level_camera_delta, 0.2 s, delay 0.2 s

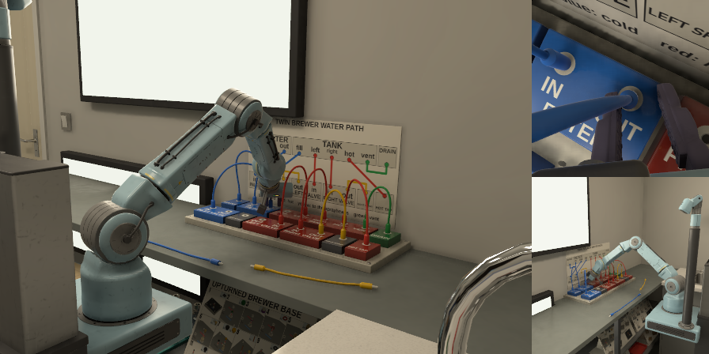R 16 409 1623, 1 77 64, 100 0 -2, 29. Base. Camera 474, 0 19 98, 100 -2 0

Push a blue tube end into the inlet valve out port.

R470471427481496490498 B500500500
